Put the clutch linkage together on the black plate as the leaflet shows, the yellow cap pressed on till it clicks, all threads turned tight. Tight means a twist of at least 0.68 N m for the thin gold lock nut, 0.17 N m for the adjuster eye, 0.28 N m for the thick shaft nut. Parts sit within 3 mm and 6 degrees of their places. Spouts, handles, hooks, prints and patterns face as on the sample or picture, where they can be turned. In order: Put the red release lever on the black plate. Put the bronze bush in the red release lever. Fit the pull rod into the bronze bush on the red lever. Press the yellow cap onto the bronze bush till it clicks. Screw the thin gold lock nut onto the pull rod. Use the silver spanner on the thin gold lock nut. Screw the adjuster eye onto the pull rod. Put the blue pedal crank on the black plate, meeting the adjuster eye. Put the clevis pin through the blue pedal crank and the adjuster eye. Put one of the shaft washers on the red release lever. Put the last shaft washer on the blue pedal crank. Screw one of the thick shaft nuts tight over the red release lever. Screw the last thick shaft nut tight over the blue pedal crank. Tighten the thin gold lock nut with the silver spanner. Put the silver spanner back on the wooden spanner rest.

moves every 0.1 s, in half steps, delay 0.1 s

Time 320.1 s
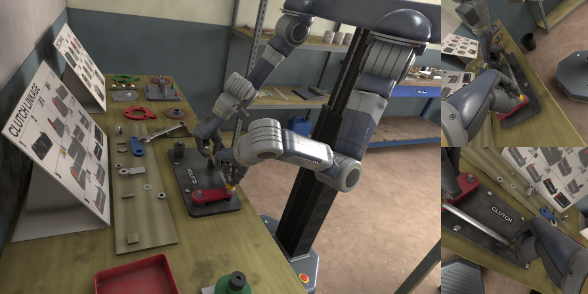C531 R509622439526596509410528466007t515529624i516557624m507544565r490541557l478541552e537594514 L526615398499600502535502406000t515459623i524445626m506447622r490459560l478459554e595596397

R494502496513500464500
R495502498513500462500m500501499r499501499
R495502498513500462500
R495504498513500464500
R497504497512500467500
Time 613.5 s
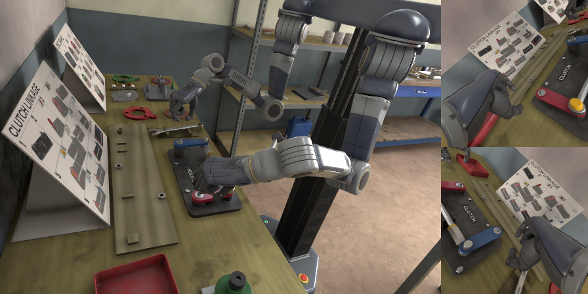C531 R482607463490597480439478424017t517525606i517569608m507543574r490540566l479539560e566601508 L507607376474596514595528485022t515479624i515427625m506457574r490460566l478461559e603598399

R501484560483468511500 L452512530498472486500t500497501i500503501m500500501r500500501
R500482558484470513500 L452512530498470486500t500497500i500502500r500500499
R499484556484470513500 L452514530497470486500t500493499i500507499m500500497r500500497l500500498
R500486552485472511500 L452514530497472486500t500497499i500503499m500499500r500500499l500499500e459484484
R501488539490480506500 L451516529498472486500t500501500i500499500m500500501r500500501l500500501
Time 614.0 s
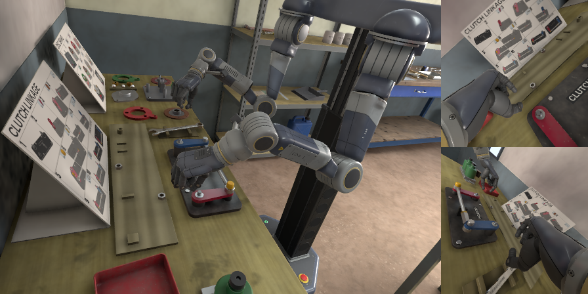C531 R481602480487591460469458415017t517525606i517569608m507543574r490540566l479539560e557600507 L492612384487599506598512513011t515472624i515435625m506457573r490460565l479461559e593595397

R502492525493486505500 L455520527499470487500m500500502l500500501
R502494514 L462526524497470488500
L468530522495472489500
R503498501500500500500 L475530517494478492500
L483524511495482493500
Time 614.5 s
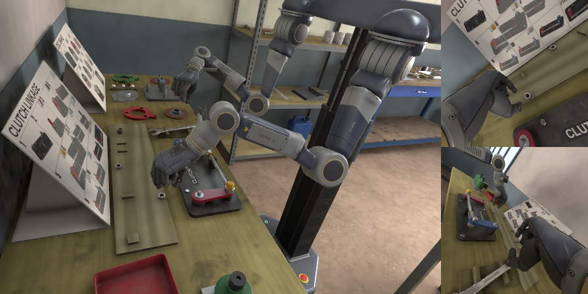C531 R481600484488588455478453414017t517525606i517569608m507543574r490540566l479539560e553599506 L481619391498600502592501539014t515474624i516432625m506457574r490460566l479461559e581591397

L492516506498488496500
hold
L503500501
hold
hold
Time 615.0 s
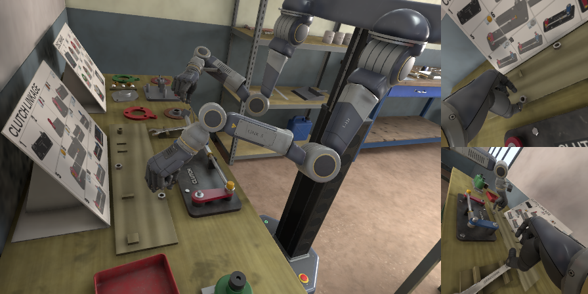C531 R481600484488588455478453414017t517525606i517569608m507543574r490540566l479539560e553599506 L479622392500600500589500545014t515474624i516432625m506457574r490460566l479461559e579591398

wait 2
R502500499 L502498499
L504498498
hold
R502498499
hold
L501500502500502500500
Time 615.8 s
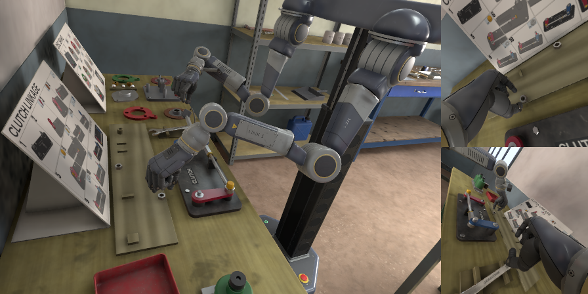C531 R481600484488588455478453414017t517525606i517569608m507543574r490540566l479539560e553599506 L479622391500600500589500545014t515474624i516432625m506457574r490460566l479461559e579591398

L501504502500508500500
L501510502498512501500
L501516502500516500500
L502520504500518500500
L501520502
